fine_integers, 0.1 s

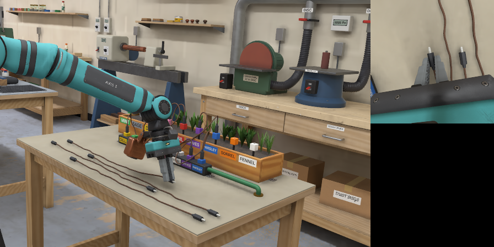R 645 -304 35, -6 -34 -94, -98 19 -1, 13. Camera -398 -1068 505, 81 55 -22, 57 -82 6
64507,-30404,3495,18162,-22044,3315,1252

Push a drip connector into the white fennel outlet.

64515,-30462,7004,17829,-24010,3035,0
